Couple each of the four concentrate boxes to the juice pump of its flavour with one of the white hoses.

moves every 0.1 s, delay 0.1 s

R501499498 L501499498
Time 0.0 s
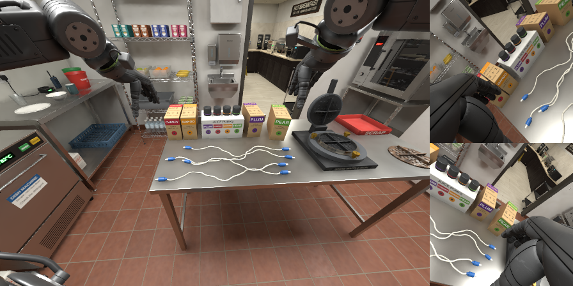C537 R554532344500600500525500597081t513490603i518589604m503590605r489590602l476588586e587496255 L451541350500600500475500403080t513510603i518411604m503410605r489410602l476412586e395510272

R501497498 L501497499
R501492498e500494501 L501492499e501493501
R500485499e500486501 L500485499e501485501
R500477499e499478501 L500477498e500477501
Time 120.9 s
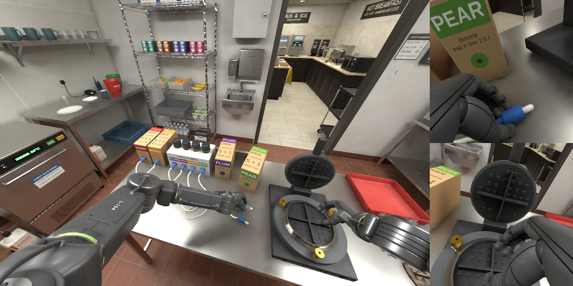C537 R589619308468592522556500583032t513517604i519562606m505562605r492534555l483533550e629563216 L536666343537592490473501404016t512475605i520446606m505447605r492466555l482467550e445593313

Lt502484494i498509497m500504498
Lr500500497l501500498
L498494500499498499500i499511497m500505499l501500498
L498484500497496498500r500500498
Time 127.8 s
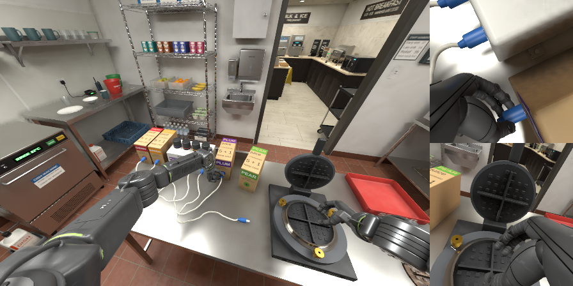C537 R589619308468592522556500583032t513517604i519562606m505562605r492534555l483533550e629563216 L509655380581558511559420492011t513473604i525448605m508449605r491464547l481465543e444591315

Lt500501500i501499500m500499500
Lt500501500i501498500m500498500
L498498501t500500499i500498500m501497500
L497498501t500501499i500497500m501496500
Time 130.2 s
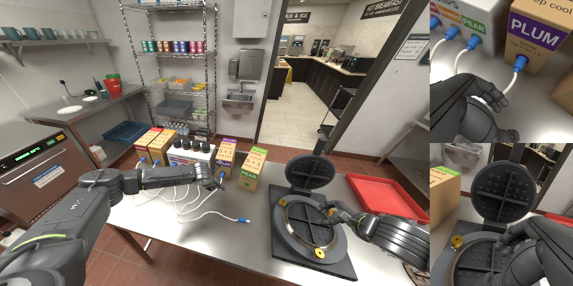C537 R589619308468592522556500583032t513517604i519562606m505562605r492534555l483533550e629563216 L508645354566574491546450426032t513483605i520438605m505438605r492466555l482467550e421585311

L509504476512519506500
L509504476512519506500
L509504476513519506500
L509504476513519506500
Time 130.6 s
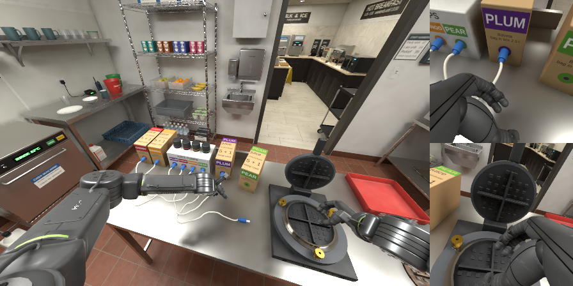C537 R589619308468592522556500583032t513517604i519562606m505562605r492534555l483533550e629563216 L511647346558581489531465411032t513483605i520438605m505438605r492466555l482467550e421586310

L509504476513519506500
L510504475513519506500
L509504475513519506500e505501502
L509504475513519506500e506500502
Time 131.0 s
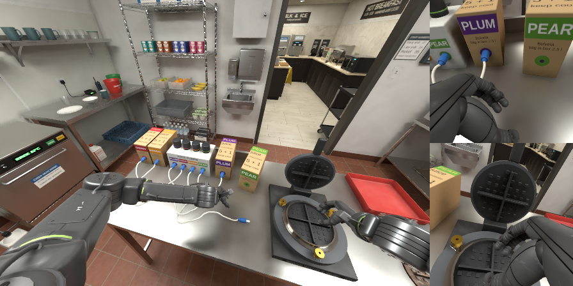C537 R589619308468592522556500583032t513517604i519562606m505562605r492534555l483533550e629563216 L514648338550586490511482402032t513483605i520438605m505438605r492466555l482467550e422588310

L509504476512520507500e506501502
L509504476512519507500e506503501
L507503480510516505500e505503501
L504501487
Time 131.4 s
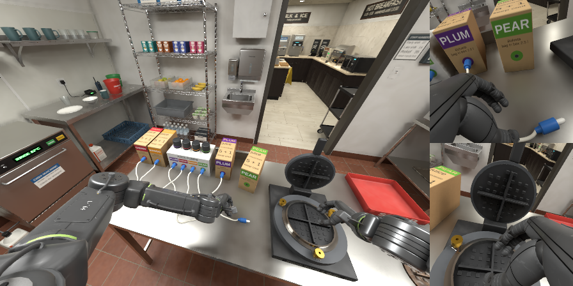C537 R589619308468592522556500583032t513517604i519562606m505562605r492534555l483533550e629563216 L517650330540591493490497401032t513483605i520438605m505438605r492466555l482467550e424588310

L501500494503504501500
hold
hold
hold
L507508499500501500500
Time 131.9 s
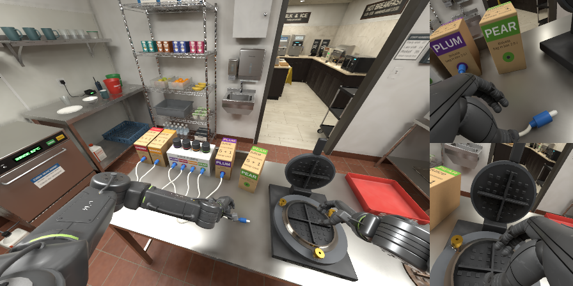C537 R589619308468592522556500583032t513517604i519562606m505562605r492534555l483533550e629563216 L518650328538592494484500401032t513483605i520438605m505438605r492466555l482467550e424589311

L514516499
L520524499
L521527498500501500500
L518526498
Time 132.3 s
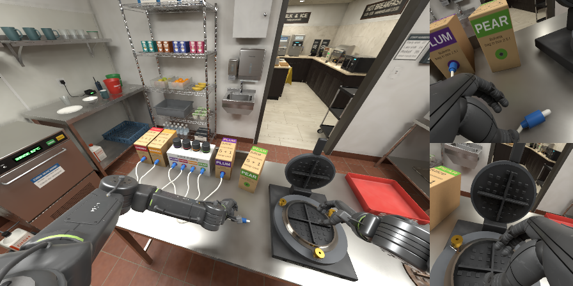C537 R589619308468592522556500583032t513517604i519562606m505562605r492534555l483533550e629563216 L523656328538592494483500401032t513483605i520438605m505438605r492466555l482467550e429592311

L514523497e519512497
L510519497
L508515498
L505510498
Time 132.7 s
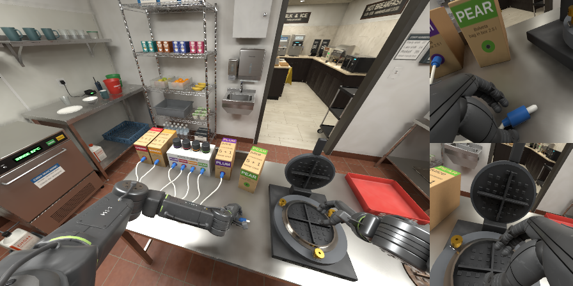C537 R589619308468592522556500583032t513517604i519562606m505562605r492534555l483533550e629563216 L528664327538592493482500402032t513483605i520438605m505438605r492466555l482467550e435597309

hold
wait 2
Ri500501500 Lm500500501
Rt513504501i501508500m500504501r500499501
Rt534522494i502528496m500515503r500498512l500499504
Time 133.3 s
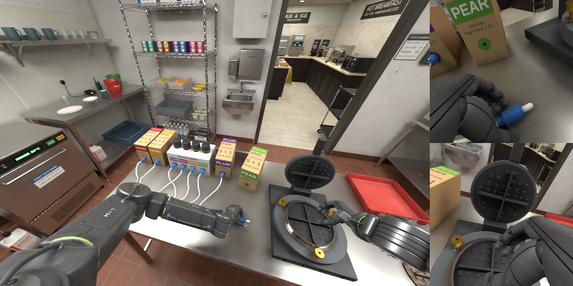C537 R589619308468592522556500583032t513517604i519562606m505562605r492534555l483533550e629563216 L529666327538592494483501402032t513483605i520438605m505438605r492466555l482467550e438598309

Rt543540481i502544488m500545497r497519539l497505523 Lm500499501
Rt531553467i502547478m499558484r494563541l490533537
Rt502554461i501532480m499548479r493588512l480562522
Rt489536473l484561502
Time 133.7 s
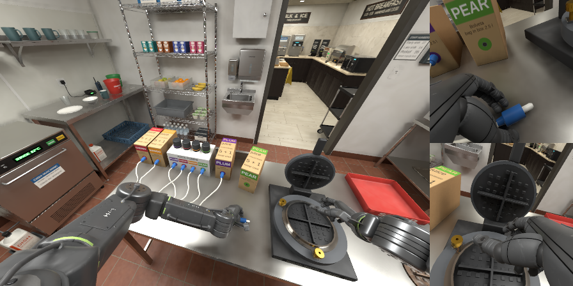C537 R589619308468592522556500583040t558551589i522604596m505603604r489550594l481538574e629563216 L529666327538592494483501402032t513483605i520438605m505439605r492466555l482467550e438598309

Rt490517487i500506494m499509491r499533481l496539488
Rt493505497r500509492 Lm500499502
Rt497502499r500503497l502507494 Lt500496500i500503500m500502501
Rl501505495 Lt500490500i500509500m500507501
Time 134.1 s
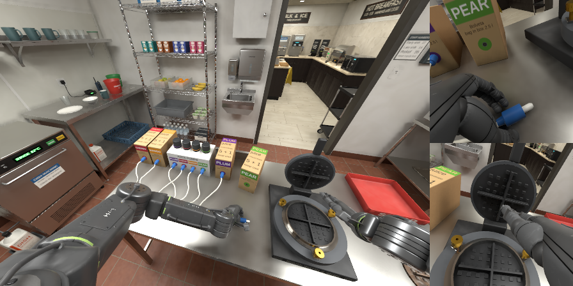C537 R589619308468592522556500583025t549586563i522620582m504628587r485620583l466598577e629563216 L529666327538592494483501402032t513483605i520438605m505439605r492466555l482467550e438598309

Lt500487500i500513500m500512500
Rl500502498 Lt500497500i500503500m500503500
Lt501492498i499504499m499504499r500500499l501500499
Lt502485495i499506497m499503498r500500497l501500498
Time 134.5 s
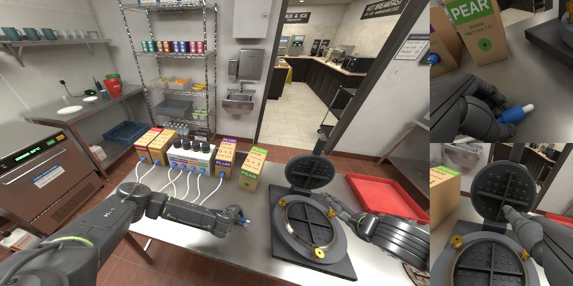C537 R589619308468592522556500583024t547587562i522620582m503629586r485622582l467603573e629563216 L529666327538592494483501402016t512475605i520446606m506446605r492466555l482467550e437598309

R498499500l500501499 L498499499t502481493i499510496m499506497
R494500504501498499500 L498490499498498499500t502484494l501500498
R489500509502495498500 L498480500496495498500t501487496i498511497m500505499r500500498l501500498
R484501514503493496500 L499472502493491496500t502490497i498510498m500503500r500500498
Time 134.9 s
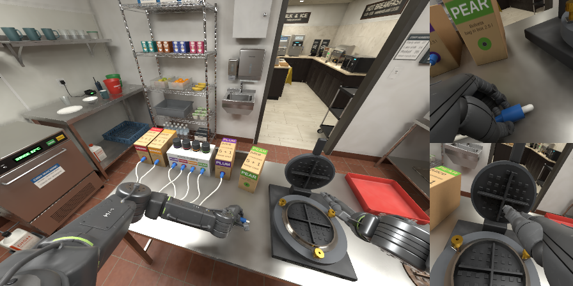C537 R588619309468592522556500583024t547588562i522620582m503629586r485622582l467604571e628563216 L529665327538592493483500401012t512471604i521445605m505447604r492466553l482467548e437598309

R481501518504491496500 L499471505490487495500r500500498l500500498e497489507
R478502522504489495500 L498476507487484495500r500500498l500500498
R475502525505488494500 L498483509486482495500r500500498
R473502528505487494500 L498490509486482495500
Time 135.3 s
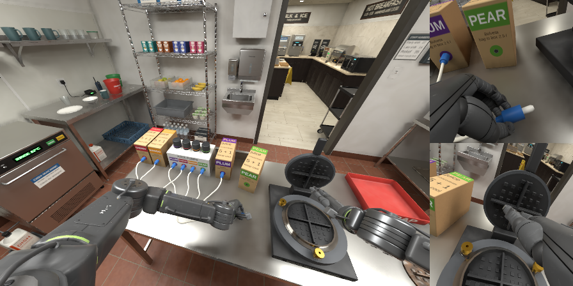C537 R583620315470593522547494588024t547588562i522620582m503629586r485622582l467604571e628567223 L529656328544589489496490401013t512472604i520446606m505447605r492466551l482467546e436595311

R471502528506487494500 L499494509487482494500r500499498l500499498
R471503528506487494500 L499497509487482494500
R471503527506487494500 L498499509487482494500t502488496
R472502528506486494500 L498500510487482494500r500499499l500499499e503502499
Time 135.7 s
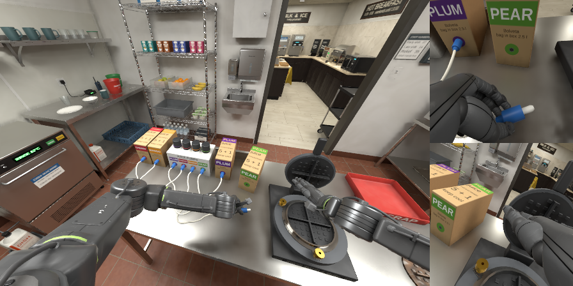C537 R574621324473593523532486594024t547588562i522620582m503629586r485622582l467604571e626572234 L529653331552584486516474405013t512472604i520446606m505447605r492466548l482467544e436595310

R472502528506486493500 L498500510487482494500t502489497
R472503528506486493500e487506533 L499499510487482494500
R472503527506487494500 L499500509486482495500i498510497r499499499l500499500
R472502527506487494500 L499500509486482495500
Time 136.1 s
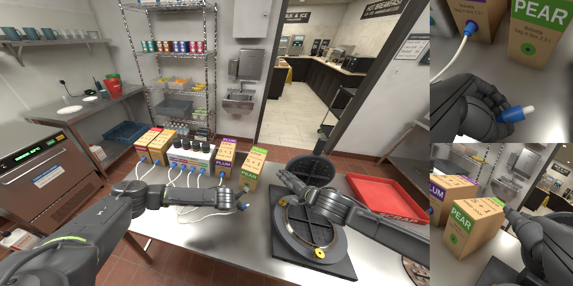C537 R565622334476594525515478596024t547588562i522620582m503629586r485622582l467604571e622576245 L529653335561578485533457416013t512472604i520446606m505448605r492465548l482466543e436596310

R472503527505487494500 L499500509487482494500
R472502528506486494500 L499499509487482494500t503488496
R472503528506486494500 L498499509487482494500
R474504529506487494500 L498500509487482494500t503489496
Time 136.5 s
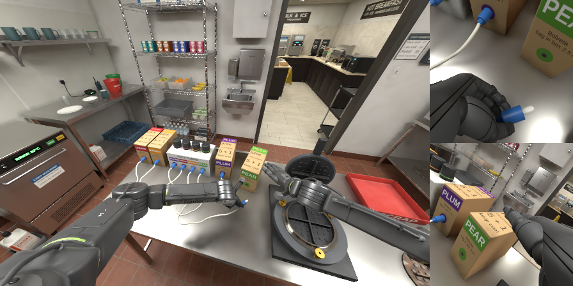C537 R555623344479594527498472596024t547588562i522620582m503629586r485622582l467604571e617578255 L530653338569571487546442432013t512472604i520446606m505448605r491464547l482465543e438598309

R478505529505488494500 L499500510487482494500e505501500
R486508528504491495500 L500500511487482494500t503487496
R494509526503494497500 L502500512487482495500t503488496
R501511522 L504501515487483495500i499510496m501503499
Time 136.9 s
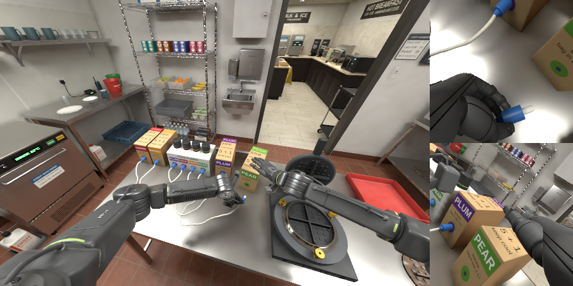C537 R548626354481594530482467593024t547588562i522620582m503629586r485622582l467604571e610578264 L530653342576564492554430454013t512472604i520446606m505448605r491464547l482465543e439599308

R506511519 L507502518487484495500t503486496i499511496
R507510515 L509503521490487496500t503485495i498512496m500504498
R506508511 L510503520493490497500t503484494i498512496m500505498
R504505507 L507502514
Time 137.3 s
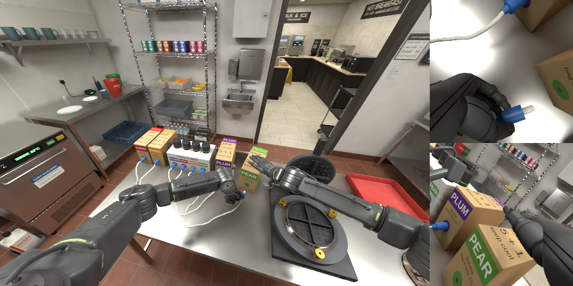C538 R549630362481593530479466592024t547588562i522620582m503629586r485622582l467604571e607579268 L532654348581559497556421476013t512472604i520446605m505448605r491464547l482465543e444600308

hold
Lt503487496i498511496m500503499
Lt503489497i498509497m500502500
hold
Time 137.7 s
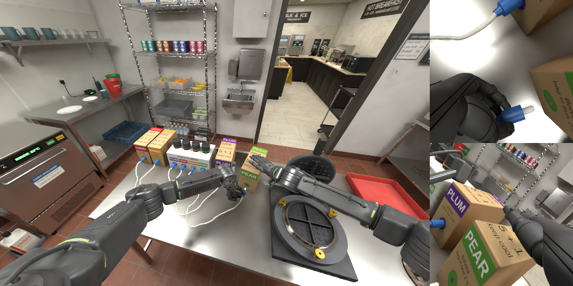C538 R550631364481593530479466592024t547588562i522620582m503629586r485622582l467604571e605579269 L534655352582558499556420481012t512472604i520446605m506448605r491464547l482465543e448600308

hold
R499507499 L503499505498500501500
R499514498 L506499511496499501500
R499518498 L507499512496499501500
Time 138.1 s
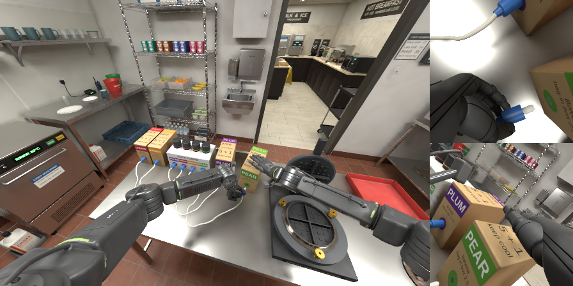C537 R550631364481593531479466592024t547588562i522620582m503629586r485622582l467604571e605579269 L534655352582558499557420481013t512473604i520446605m506448605r491464547l482465543e448599309

R500518499 L505499510
R499516499 L504499507
R499514499e494507503 L503498506
R499513498e495505503 L503499505
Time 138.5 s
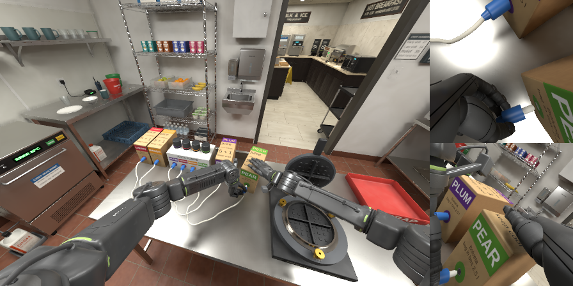C538 R550638364481593530479466592024t547588562i522620582m503629586r485622582l467604571e604583269 L536655356581559497558420485013t512473604i520446605m506448605r491464547l482465543e454598310

R499514498 L502499505500500500500
R499515498
R499516499l500499501 L501500502
R499515499l499498502
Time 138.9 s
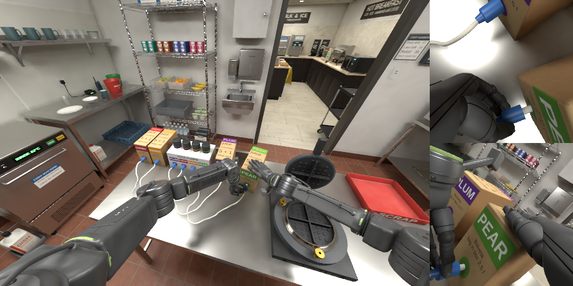C537 R550641364481593532479464591027t547588562i522622580m504632582r485625578l467606569e603586269 L537654359581559497558420485013t512473604i520446605m506448605r491464547l482465543e456597311

Rr500495507 L500500501
Ri500497504r500493508
Ri500496505m500493508r500492510l499495507
Ri500495505m500493509l499494508
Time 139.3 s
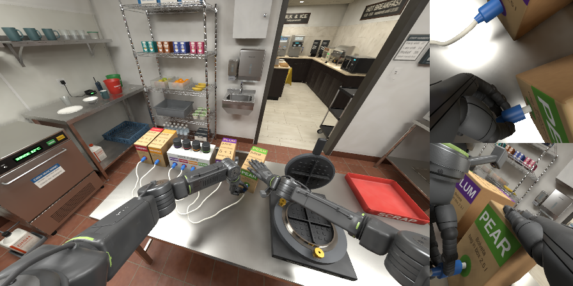C537 R550642365481592535479462590029t547588562i523624577m504633580r485627575l467607566e602588269 L538654359581559497558420484013t513473604i520446605m506448605r491464547l482465543e457597311

Ri500495506m500492510r500491511
Ri500495506m500491510r500491511l499494507
Ri500496505m500492509r500492510l499493507
R499511498i500495506m500491510r500491510l499493507 L501501501
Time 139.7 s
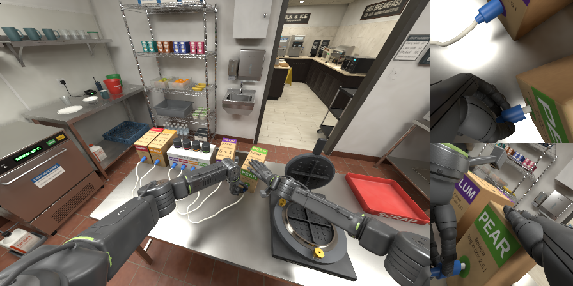C537 R550642365481592536479461590027t547588562i523622579m504632582r485625577l466606568e602589269 L538654359581559497558420484013t513473604i520446605m506448605r491464547l482465543e457597311

Rr500491510l499492508 L501501502
Ri499494506r500490511l499491509
Rm499491510r500489512l500490509 L500500501
Rm499490511r500488512l500490510
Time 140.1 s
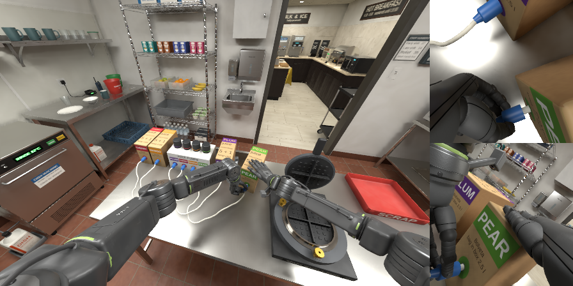C537 R551642365481591536479461589026t547588562i523622580m504631583r485625578l466605569e602589269 L538655360581559497558420484013t512473604i520446605m506448605r491464547l482465543e458597311

Rm499490511l500490510
Ri500494506m500490511r500488512l499492509
Rm500490510r500488512 L501500502t504481493i498514495m499506497r500500501
Rr500488512l499493508 L502500505t505471486i497519492m499511494
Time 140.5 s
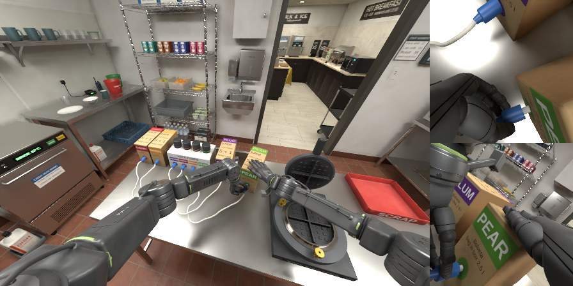C537 R551641365482591536479460589025t547588562i522620581m504630585r485623580l466604571e602588269 L538655360581559497558420484013t512473604i520446605m506448605r491464547l482465543e458597311

R499514496m500491509r500487512l500492508 L505500509t506469485i497520492m499512494
R498514495i499494506m500490510 L506500512t506469484i497521491m499512494r500500499
R497515493m500489510r500487512l500491508 L507500513
R496516492 L507500513t507467483i497521491m500513494
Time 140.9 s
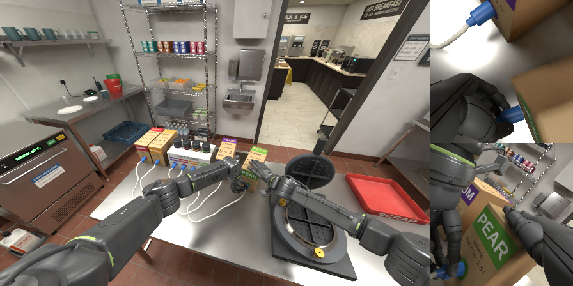C537 R551641365482591536479460589025t547588562i522620582m503630585r485623581l466604571e603589269 L539655362581559497558420485011t511472604i520447605m504449604r491464547l482465543e461596312

R497517492r501487513 L508500513t508464479m500517491
Ri501495506m502489511 Lt510461475i495522490m501519489
R499517495i502495506r504486514 L506500509t510460474i492520491m499520489
R501515500i503495506m503489512l503491509 L503500504t509462476i492519492m498519490r500499500
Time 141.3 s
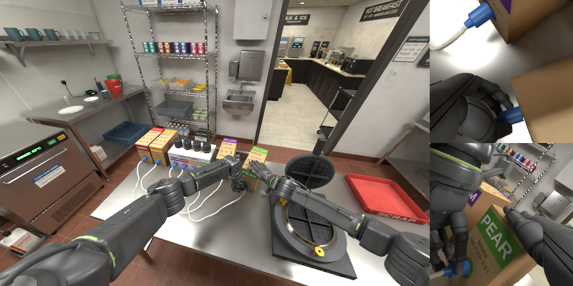C537 R551641365482592536479461590025t547588562i520620581m501630584r482623580l464604570e603589270 L541655365581559497558420486010t508471604i523449605m504448604r491464547l482465543e466595313

R502514501i503495505m503488512r504485514 L501500498t510463478i494519492m501518491
R502514502i502496504m503488512r504484514l503491509 L500501497t510465479i493518492
Ri501496504l502491509 L500501497t508466481i493518492m501517491
Lt506468483i492517493m499516492
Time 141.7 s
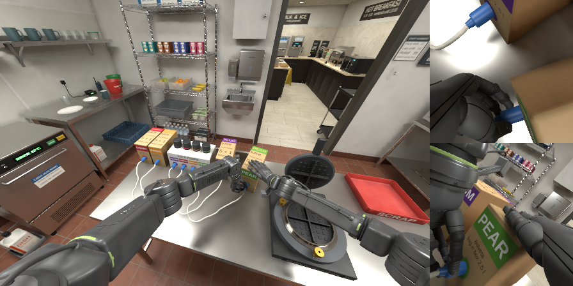C537 R551641365481591537479460589024t547588562i524619583m505628586r486622582l468603572e603589269 L540654363581559498558420485010t510470604i524447605m505448605r491464547l482465543e463596312

Rm499489510l500491508 Lt505469484
Ri498498502m498490509r500486512l499492507 Lt504470484i495518493m498515492
Ri498499501l498493507 L500501498
Ri497499501m497491508r499486512 Lt507468482i496520492m502516492
